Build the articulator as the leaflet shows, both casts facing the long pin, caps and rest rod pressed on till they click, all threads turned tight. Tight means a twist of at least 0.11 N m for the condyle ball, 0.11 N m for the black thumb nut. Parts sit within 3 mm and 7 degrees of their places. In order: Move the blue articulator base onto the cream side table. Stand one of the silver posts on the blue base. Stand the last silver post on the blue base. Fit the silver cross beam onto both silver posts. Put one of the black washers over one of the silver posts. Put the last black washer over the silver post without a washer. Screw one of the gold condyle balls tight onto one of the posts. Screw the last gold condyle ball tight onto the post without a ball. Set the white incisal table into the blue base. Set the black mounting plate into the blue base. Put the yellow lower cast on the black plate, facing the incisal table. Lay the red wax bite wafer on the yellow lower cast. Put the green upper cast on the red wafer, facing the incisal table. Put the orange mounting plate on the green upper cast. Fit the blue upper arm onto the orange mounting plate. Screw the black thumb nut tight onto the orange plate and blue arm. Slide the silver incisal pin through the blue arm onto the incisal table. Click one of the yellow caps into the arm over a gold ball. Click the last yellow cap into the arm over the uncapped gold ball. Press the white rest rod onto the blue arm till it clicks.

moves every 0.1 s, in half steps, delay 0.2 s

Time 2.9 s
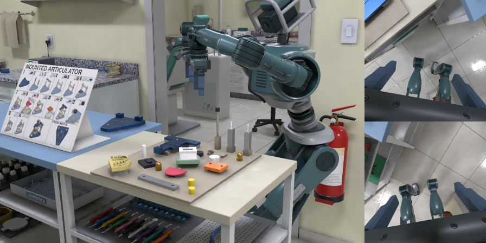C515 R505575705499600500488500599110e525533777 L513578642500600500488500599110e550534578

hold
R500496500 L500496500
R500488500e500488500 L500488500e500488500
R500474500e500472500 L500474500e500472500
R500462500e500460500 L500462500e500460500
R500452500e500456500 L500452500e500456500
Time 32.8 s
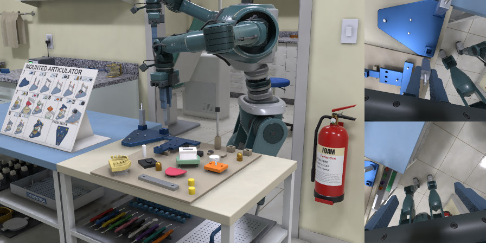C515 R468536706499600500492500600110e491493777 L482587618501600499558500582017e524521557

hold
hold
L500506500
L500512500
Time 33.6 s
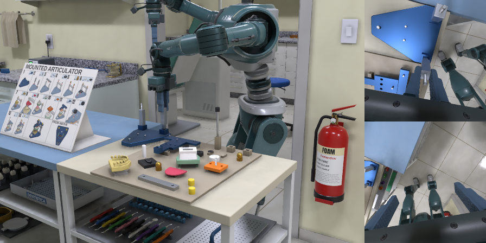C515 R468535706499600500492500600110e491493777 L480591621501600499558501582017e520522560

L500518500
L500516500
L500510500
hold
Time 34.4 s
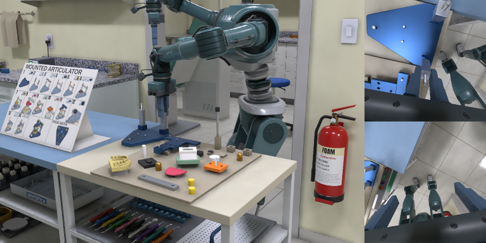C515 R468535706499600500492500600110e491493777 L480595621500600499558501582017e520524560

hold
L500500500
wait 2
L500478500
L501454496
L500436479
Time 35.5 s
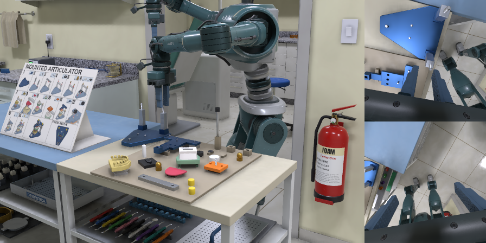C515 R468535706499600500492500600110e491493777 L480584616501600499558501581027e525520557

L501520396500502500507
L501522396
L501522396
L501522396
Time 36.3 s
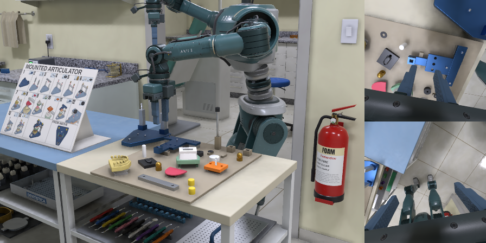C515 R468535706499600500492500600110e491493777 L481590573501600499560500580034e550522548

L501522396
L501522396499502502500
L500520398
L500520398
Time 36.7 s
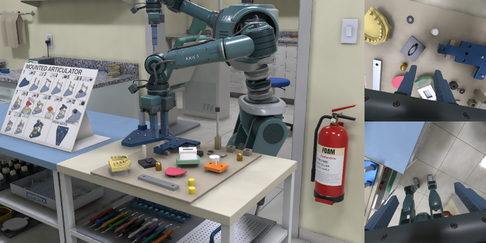C515 R468535706499600500492500600110e491493777 L481594550502600499560500580034e554523548

L500522398500502500500e472502502
L500526398e462504507
L498528405e455508509
L499532429
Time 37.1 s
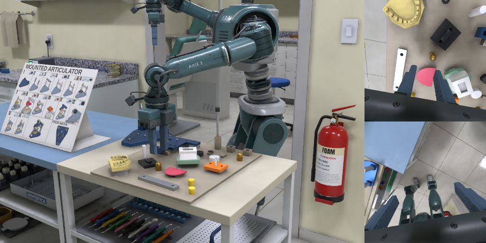C515 R468535706499600500492500600110e491493777 L482599528502600500562499579034e550524548

L498530453
L501520477
L500508494
hold
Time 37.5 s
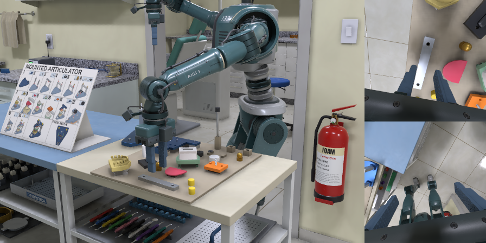C515 R468535706499600500492500600110e491493777 L482605512502600500562499578034e541527550

hold
L500520500498502501500
L500538500
L500540500
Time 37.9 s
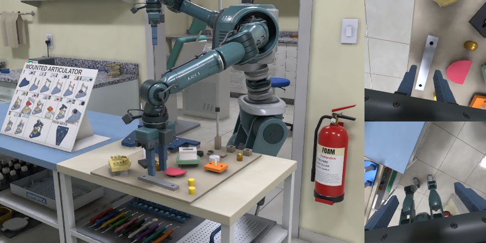C515 R468535706499600500492500600110e491493777 L482606511501600499562500578034e541527551

L500530500
L502516501
L500504500
hold
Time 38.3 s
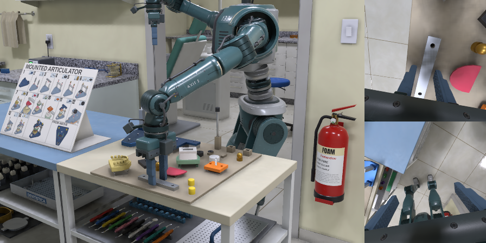C515 R468535706499600500492500600110e491493777 L482614511501600498563501578034e539530552

L500500500500500500466
hold
hold
hold
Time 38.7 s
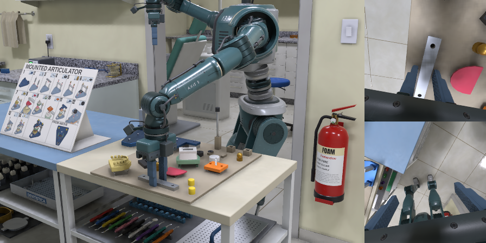C515 R468535706499600500492500600110e491493777 L482614511501600498563501578025e539530552

hold
hold
L500480508
L498458520
L494448548
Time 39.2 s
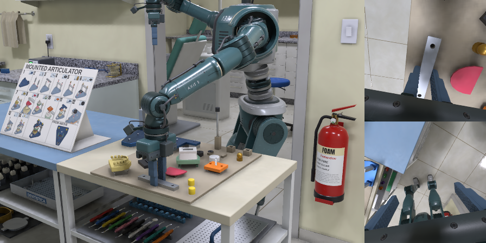C515 R468535706499600500492500600110e491493777 L482614511501600498563501578021e539530552

L491452577500498500500
L490460595
L490470601
L491476604502498499500
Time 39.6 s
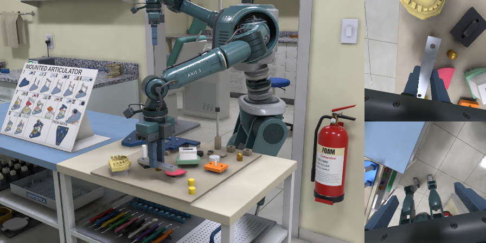C515 R468535706499600500492500600110e491493777 L480604524500600497562502578021e546526549

L489476605e505490497
L489476603e494488498
L489476603
L489476603500498500500
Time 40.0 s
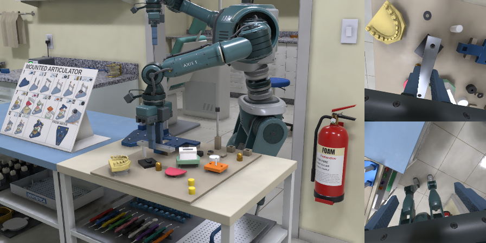C515 R468535706499600500492500600110e491493777 L478598546500600498561501579021e550524548

L489476605
L489476603502498499500
L489478603
L489478603
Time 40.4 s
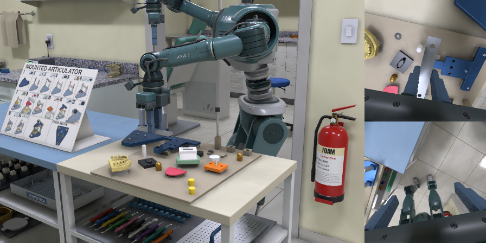C515 R468535706499600500492500600110e491493777 L476593568500600498560502580021e547522549

L489476603500500500500e448490513
L489476603500498500500e444488520
L489476603e438490525
L491478604e434490530
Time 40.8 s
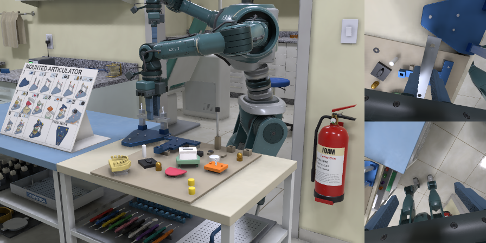C515 R468535706499600500492500600110e491493777 L473588590500600498560501580021e537521551

L489476603e433488534
L490478601502498501500e431488541
L489484597
L490498579
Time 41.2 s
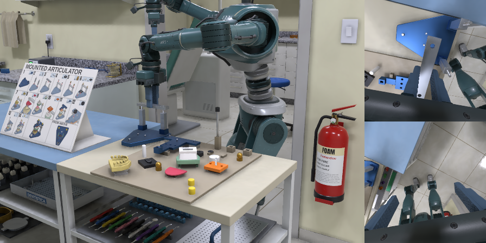C515 R468535706499600500492500600110e491493777 L471583613500600498559501581021e523519558

L494510555
L498510527
hold
hold
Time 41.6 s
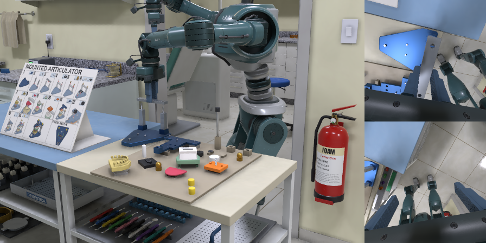C515 R468535706499600500492500600110e491493777 L469583628500600499558501581021e512518566

hold
L500504500500498500500
L501510498
L501514498
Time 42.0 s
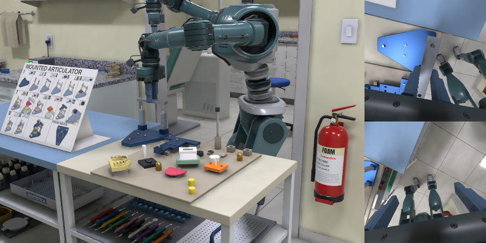C515 R468535706499600500492500600110e491493777 L469584628500600499558501581021e511519567

L501514498
L500514500
L500514500
L500516500
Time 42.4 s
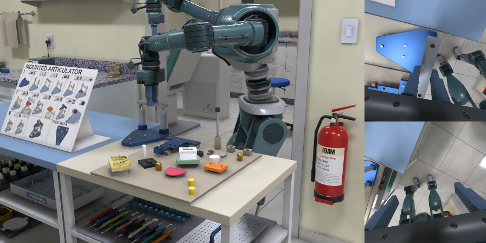C515 R468535706499600500492500600110e491493777 L469587628500600499558501582021e511520567

L500518500
L500518500
L500516500
L500510500
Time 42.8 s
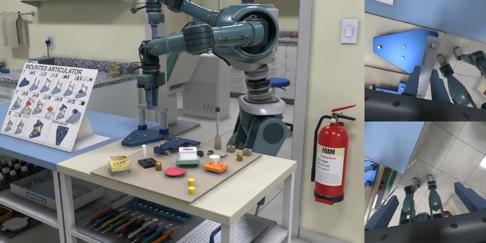C515 R468535706499600500492500600110e491493777 L469590628500600499558501582021e511522567

hold
hold
L500502500500500500510
hold
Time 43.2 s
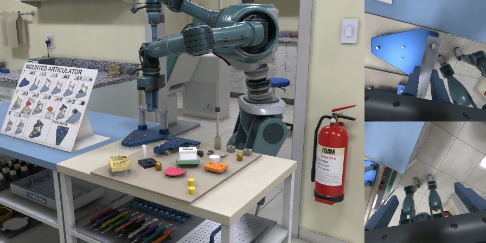C515 R468535706499600500492500600110e491493777 L469592628500600499558501582021e511523567

hold
hold
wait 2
L500476500
L499456496
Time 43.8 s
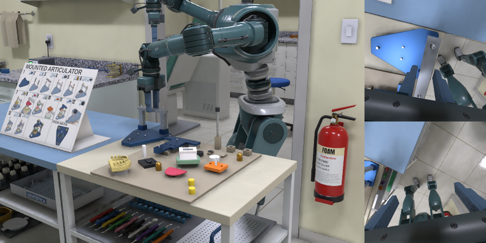C515 R468535706499600500492500600110e491493777 L469592628500600499558501582031e511523567

Re500502500 L494452467500510500500e520474483
L486464435501522498500
L483490413501528498500
L482512402500528500500
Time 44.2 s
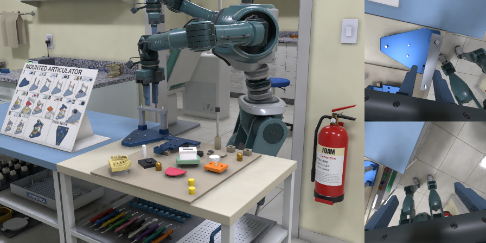C515 R468535706499600500492500600110e491493777 L468584623500600499562501579031e513519565

L481526400500528500500
L479528399500528500500
L479528399498530501500e533506481
L481526400498530501500e526504485
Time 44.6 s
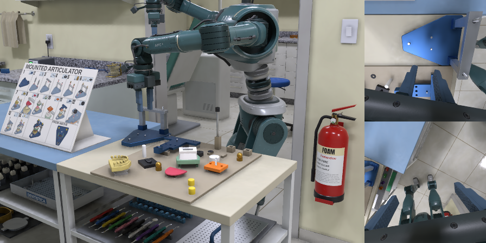C515 R468535706499600500492500600110e491493777 L464587602501600500577500564031e522520558

L481526400500528500500e520504489
L481528400500528500500
L478528401499530502500
L481532404499530502500
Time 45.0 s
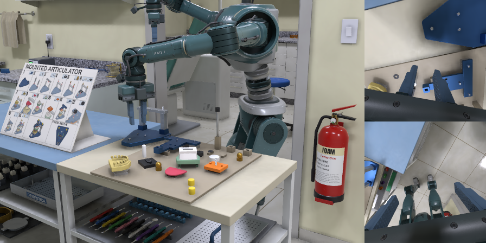C515 R468535706499600500492500600110e491493777 L460593581501600499588500547031e528522555

L482540409499528502500
L484550418498526499500
L488554444498522499500
L492550472498518501500
